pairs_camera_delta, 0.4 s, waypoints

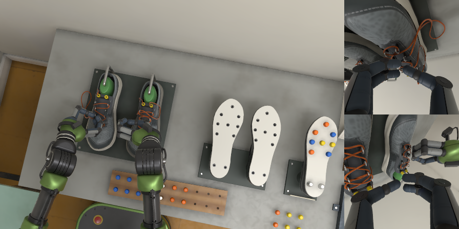R -156 24 1295, -64 -42 64, -76 23 -61, 3, tips 0 -11 130, 12 10 131, -12 9 131. L -267 5 1359, 53 -40 75, -64 -77 4, 3, tips 0 11 129, 12 -9 131, -12 -9 131. Base. Camera 1452, -1 -13 -99

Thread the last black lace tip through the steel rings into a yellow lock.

R: thumb thumb_x=+0 thumb_y=+0 thumb_z=+0 index index_x=+0 index_y=+0 index_z=+0 middle middle_x=+0 middle_y=-1 middle_z=+0 | L: position x=+7 y=-4 z=+12 rotation rx=+4.0 ry=+4.7 rz=+1.6 grip=+1 thumb thumb_x=+0 thumb_y=+0 thumb_z=+0 index index_x=+0 index_y=+0 index_z=+0 middle middle_x=+0 middle_y=+0 middle_z=+0 | base forward=+0 left=+0 turn_left=+0.0
